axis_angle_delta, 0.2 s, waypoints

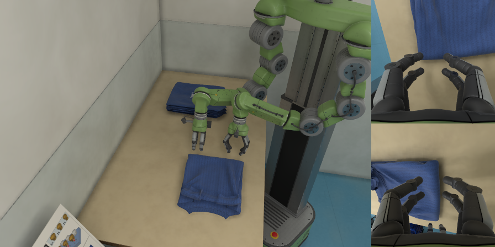R 426 -248 91, 16 12 -98, -78 -60 -20, 39, tips 19 -28 146, 18 28 146, -18 28 147, -18 -28 147. L 315 -107 90, 16 12 -98, 50 -86 -2, 40, tips 18 28 146, 18 -28 147, -18 -28 147, -18 28 146. Base. Camera 1266 576 1130, -53 -58 -61, -74 67 1

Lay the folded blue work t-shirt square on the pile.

right position: 0.0 0.1 -0.3; gripper: 4.0; thumb: 0.0 0.0 0.0; index: 0.0 0.0 0.0; middle: 0.0 0.0 0.0; ring: 0.0 0.0 0.0
left position: 0.1 0.0 -0.2; rotation: -0.14 -0.12 0.98 9.4; gripper: 4.0; thumb: 0.0 0.0 0.0; index: 0.0 -0.1 0.0; middle: 0.0 -0.1 0.0; ring: 0.0 0.0 0.0
base: 0.0 0.0 0.0
